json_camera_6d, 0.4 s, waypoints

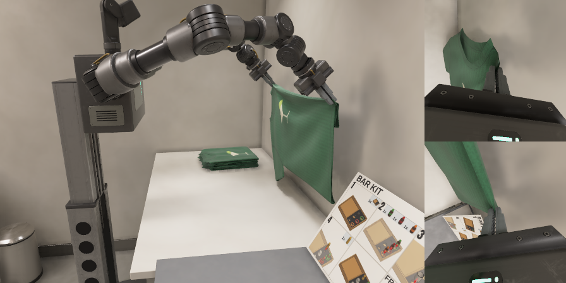R 384 -136 964, 69 67 27, 71 -69 -11, 4. L 314 -304 1566, 69 67 27, 71 -69 -12, 4. Base. Camera 1470, -2 -96 -27
{"right": {"position": [0.384, -0.136, 0.964], "rotation": [-0.117, -0.270, 0.956, 0.713, -0.693, -0.109], "gripper": 0.004}, "left": {"position": [0.314, -0.304, 1.566], "rotation": [-0.106, -0.275, 0.955, 0.714, -0.690, -0.119], "gripper": 0.004}, "base": [0.000, 0.000, 0.000]}

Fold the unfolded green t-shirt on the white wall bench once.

{"right": {"position": [0.397, -0.154, 0.960], "rotation": [-0.108, -0.270, 0.957, 0.724, -0.681, -0.111], "gripper": 0.006}, "left": {"position": [0.327, -0.323, 1.563], "rotation": [-0.106, -0.274, 0.956, 0.724, -0.680, -0.115], "gripper": 0.000}, "base": [0.000, 0.000, 0.000]}
